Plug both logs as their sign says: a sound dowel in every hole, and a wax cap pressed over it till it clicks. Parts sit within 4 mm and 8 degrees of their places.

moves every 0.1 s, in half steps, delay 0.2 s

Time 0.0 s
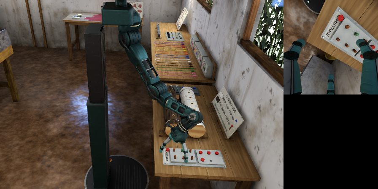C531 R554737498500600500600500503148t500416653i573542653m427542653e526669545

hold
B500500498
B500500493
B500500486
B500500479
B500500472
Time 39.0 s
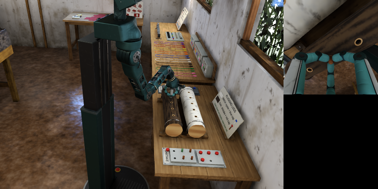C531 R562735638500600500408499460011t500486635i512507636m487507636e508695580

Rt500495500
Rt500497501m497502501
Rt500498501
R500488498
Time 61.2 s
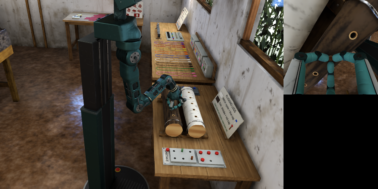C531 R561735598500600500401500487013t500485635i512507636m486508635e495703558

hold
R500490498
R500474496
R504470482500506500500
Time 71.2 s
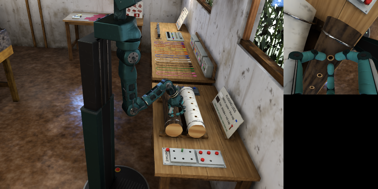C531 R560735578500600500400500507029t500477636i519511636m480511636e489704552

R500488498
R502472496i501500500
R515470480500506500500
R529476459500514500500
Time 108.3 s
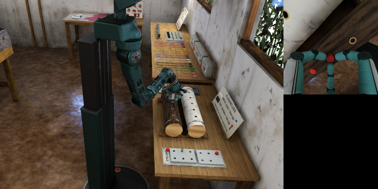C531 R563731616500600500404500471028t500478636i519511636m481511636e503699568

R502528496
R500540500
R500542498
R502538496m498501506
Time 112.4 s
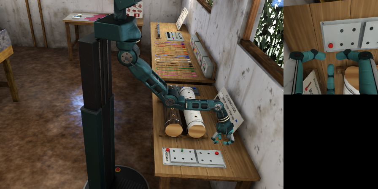C531 R624740521500600500419499559031t500476637i521512636m479512636e545678541

R500548500e498546502
R502552500e500544500
R502552500e500544502
R500548500e498546502
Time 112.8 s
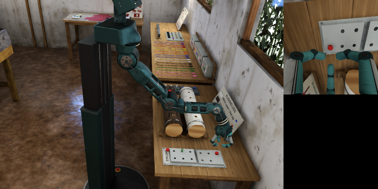C531 R624747521500600500419500559031t500476637i521512636m479512636e544685541

R500538500e498546502
R498524500e496538502
hold
R500500500
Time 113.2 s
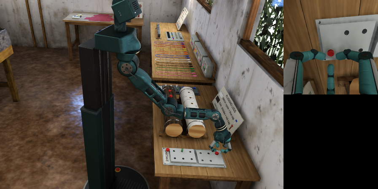C531 R624757521500600500419500559031t500476637i521512636m479512636e544694541

hold
hold
hold
R500508500
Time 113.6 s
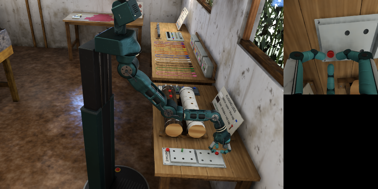C531 R624758521500600500419499559031t500476637i521512636m479512636e544696541

R500518500
R500526500
R500528500
R500524500
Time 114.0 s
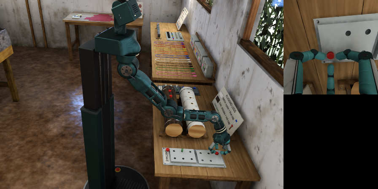C531 R624761521499600500419499559031t500476637i521512636m479512636e544696541

R502518500
hold
R500502502
hold
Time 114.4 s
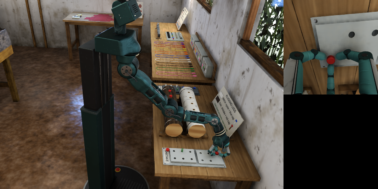C531 R624765521500600500419500559030t500477636i520512636m480512636e545695540

hold
Rt500499501
hold
Rt500502500i498499500m502499500
Rt500504500i496498500m504498500
hold
Rt500504500i496498500m504498500
Rt500503500i496498500m504498500
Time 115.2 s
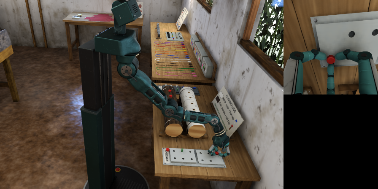C531 R624765521500600500419500559027t500478636i519511636m481511636e545695541

Rt500503501i496498501m504498501
Rt500499500i499500500m501500500
Rt500501498i496498497m504498497
Rt500505496i492496494m507496494
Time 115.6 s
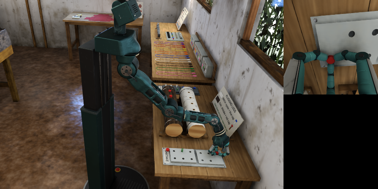C531 R624765521500600500419500559019t500482636i515509637m485509637e545695541

Rt500507495i491495493m509495493
R500498500t500506496
R500480500t500505497i492495495m508495495
R500456500498500498500
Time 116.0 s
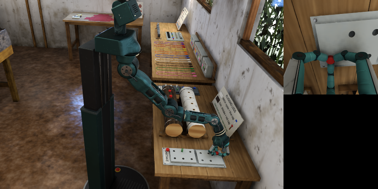C531 R624765521499600500419499559017t500483635i514508635m485508635e545695541

R498426502
R494406506500498500500
R488396514
R479398525500496502500
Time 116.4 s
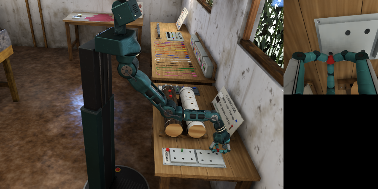C531 R624756522501600499419501559017t500483635i514508635m486508635e543697541

R467408541500492502500
R455422557500490502500
R442446573500486502500
R436470582500484502500
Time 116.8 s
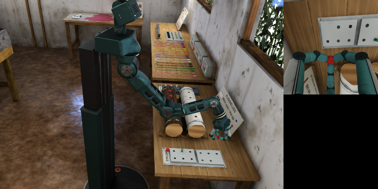C531 R619735527501600499417501556017t500483635i514508635m486508635e542699543

R432490586502482502500
R432498588502480502500
R430502588500478502500
R430502588500478502500
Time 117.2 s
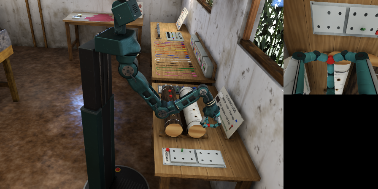C531 R606727543501600499411501546017t500483635i514508635m486508635e534705550

R432502586500476502500
R432502588502474502500
R432502588502474502500
R432502586500472502500
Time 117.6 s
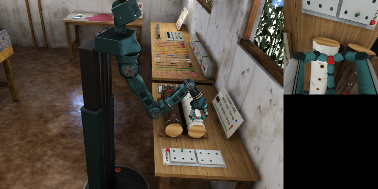C531 R591727562501600499405501531017t500483635i514508635m486508635e524712557

R430500586500470502500
R430500586502470500500
R434502584502470500500
R440506576500470502500
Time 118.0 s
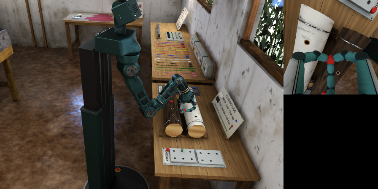C531 R575727580500600499401501510017t500483635i514508635m486508635e514715563

R455514557500478502500
R471518535502486502500
R488514516
R498504504502498500500
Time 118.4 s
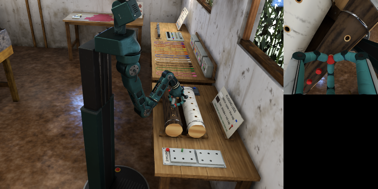C531 R562728596501600499401501490017t500483635i514508635m486508635e507717566

hold
hold
hold
hold
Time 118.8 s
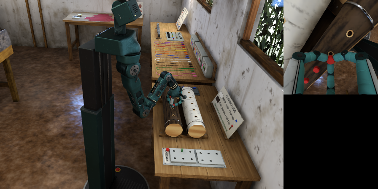C531 R561730598500600500401500487017t500483635i514508635m486508635e505717566

hold
R500506500
R500512500
R498518500
R498518500
R500518500
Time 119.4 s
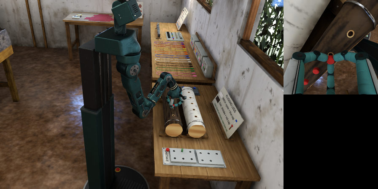C531 R561732598500600500401500487017t500483635i514508635m486508635e505718565

R500516500t500505498i492494494m508494494
R500512500
R500508500
hold
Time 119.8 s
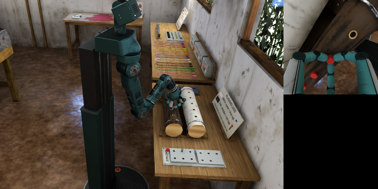C531 R561735598500600500401500487017t500483635i514508635m486508635e502719564

hold
R500500500
hold
Ri492494494
Ri492494494m508494494
Rt500503499i495496497m505496497
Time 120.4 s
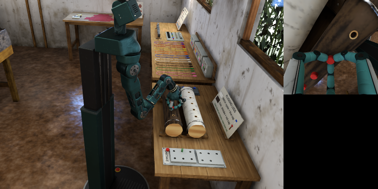C531 R561736598500600500401500487017t500483635i514508635m486508635e502719564

Rt500501500i499499500m501499500
Rt500499500i501500500m499500500
Rt500498500i501501500m499501500
Rt500498499i502501499m498501499
Rt500497500i502501500m498501500
Ri502501500m498501500
Ri502501500m498501500
R500496500t500499501i502501501m498501501
R500486500t500499501
R502478498
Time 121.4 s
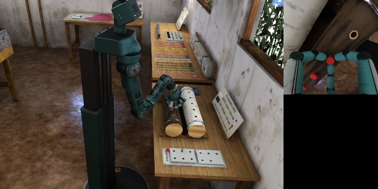C531 R561736598500600500401500487025t500479635i518510635m482510635e502719563

R506478492
R510482486
R515492480
R515502480
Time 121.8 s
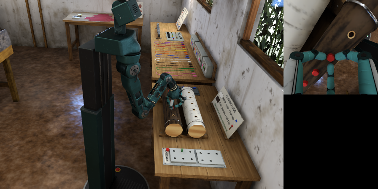C531 R561732597501600500401501487027t500478636i519511636m481511636e504718565

R508514486
R502524494
R500536500
R500542500m498501502
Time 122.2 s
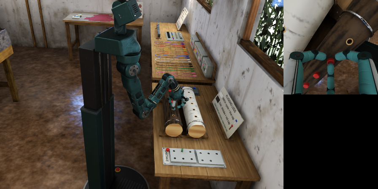C531 R564732594500600500401500487027t500478636i519511636m481511636e505718564

R500536496m495503507
R502530494m493504511
Rm491505514
Rm490506516
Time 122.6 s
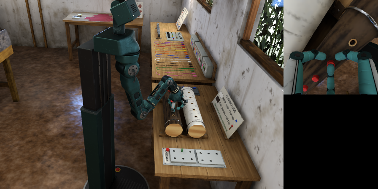C531 R564735595501600502401502487024t500478636i519511636m485508627e503719562

R502522494m488507517
R502508494m487507518
R502492494m486508518
R500470496m486508514
